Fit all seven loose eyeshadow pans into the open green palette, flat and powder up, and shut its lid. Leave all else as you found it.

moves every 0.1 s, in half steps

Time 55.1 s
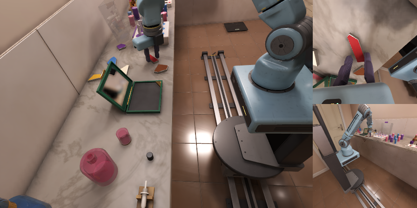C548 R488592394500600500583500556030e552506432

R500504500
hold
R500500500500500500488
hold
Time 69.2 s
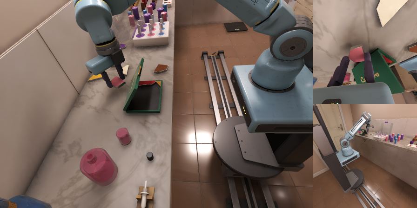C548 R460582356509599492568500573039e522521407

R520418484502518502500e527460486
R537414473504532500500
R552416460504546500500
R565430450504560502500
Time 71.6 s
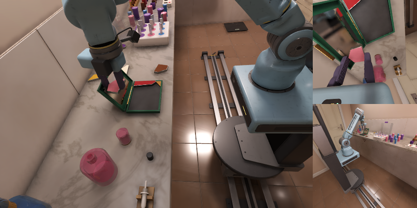C548 R466571331500600500595500467039e527510384

hold
R506496499
R514492497
R512494499
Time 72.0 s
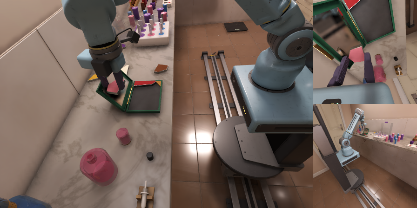C548 R467571330500600500595500467039e527509384

hold
hold
hold
R500500498498508500500
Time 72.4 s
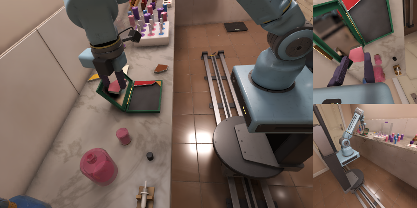C548 R468571331500600500595500467039e528509385

R502500498498518500500
R506498497498534502500
R508498495496552502500
R509500493494566503500e514488503
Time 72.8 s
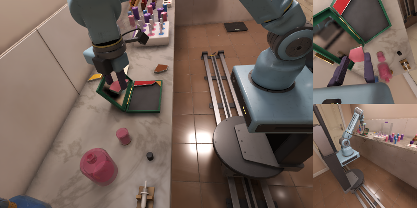C548 R469570330499600498583500444039e529507385

R509502493494576503500e516484499
R511500491496582504500e521480492
R511504491497582506500
R511522493497578506500
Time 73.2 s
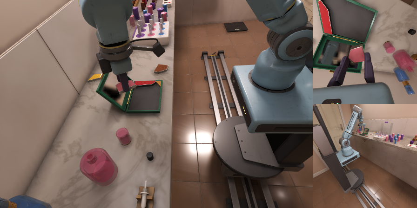C548 R471571328493600497537500407039e534503383

R510540495497570506500
R507556495500554504500
R504562496500536502500
R502552498500520502500
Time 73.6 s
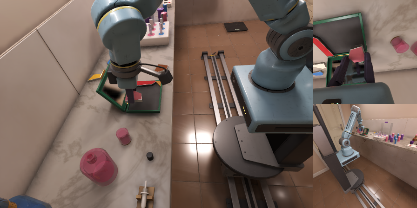C548 R472582327488599500496500400039e534503379

R502530500500508502500
R502514500500502500500
hold
hold
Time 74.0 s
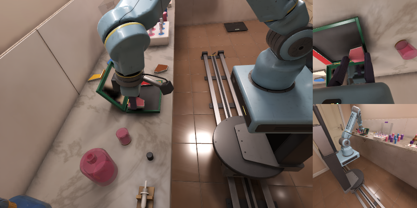C548 R473586327488599501492500400039e533504378

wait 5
R498500502
R498504502
R500508502
R502510500
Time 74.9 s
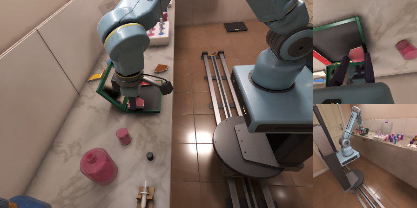C548 R472587328488599501493500400039e533504379

R500510500
R498508500
R496504498
R496500496
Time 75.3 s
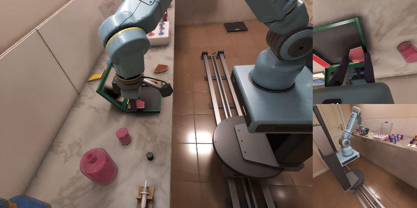C548 R472589327488599501493500400039e532505378

hold
hold
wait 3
R500500498500500500510
R500500498500500500504
